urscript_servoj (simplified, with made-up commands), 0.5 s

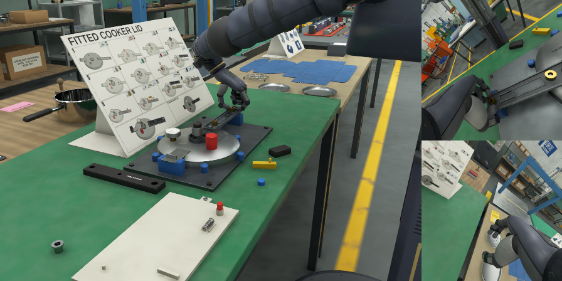R joints 86 102 -79 124 -101 62 -154, 419 -436 311, 0 0 -100, 100 0 0, 40, tips 15 19 124, 24 75 125, 6 74 125, -10 40 66, -21 39 60. L joints 64 3 -83 49 99 -95 -118, 485 2 53, 0 1 -100, 96 30 0, 10, tips 17 -29 107, 18 -65 108, 7 -44 74, -10 -40 64, -22 -40 57. Torso joints 816. Camera -139 1005 457, 53 -75 -39, -82 -58 -1
right: servoj([1.5037, 1.7783, -1.3744, 2.1693, -1.7545, 1.0745, -2.6884])
right: rq_move(148)
right: set_thumb([0.015, 0.019, 0.124])
right: set_index([0.024, 0.075, 0.125])
right: set_middle([0.006, 0.074, 0.125])
right: set_ring([-0.010, 0.040, 0.066])
right: set_little([-0.021, 0.039, 0.060])
left: servoj([1.1172, 0.0570, -1.4401, 0.8570, 1.7262, -1.6566, -2.0633])
left: rq_move(229)
left: set_thumb([0.017, -0.029, 0.107])
left: set_index([0.018, -0.065, 0.108])
left: set_middle([0.007, -0.044, 0.074])
left: set_ring([-0.010, -0.040, 0.064])
left: set_little([-0.022, -0.040, 0.057])
set_torso([0.816])

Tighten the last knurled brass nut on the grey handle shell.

right: servoj([1.5046, 1.7782, -1.3732, 2.1685, -1.7533, 1.0766, -2.6897])
right: rq_move(147)
right: set_ring([-0.010, 0.040, 0.065])
left: servoj([1.0011, 0.4025, -1.3656, 1.3651, 1.6237, -1.0690, -1.0656])
left: set_thumb([0.017, -0.030, 0.107])
left: set_ring([-0.010, -0.040, 0.066])
left: set_little([-0.021, -0.039, 0.059])
